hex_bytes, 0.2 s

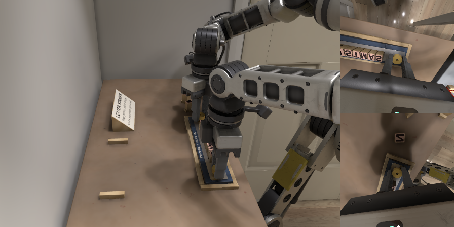R 95 436 725, 0 100 0, 79 0 61, 25. L 114 435 502, 0 100 0, 5 0 -100, 23. Base. Camera 468, 1 51 86, 100 -2 0

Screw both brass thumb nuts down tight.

8008008007FC803828D79800801800816801829D5D800800800
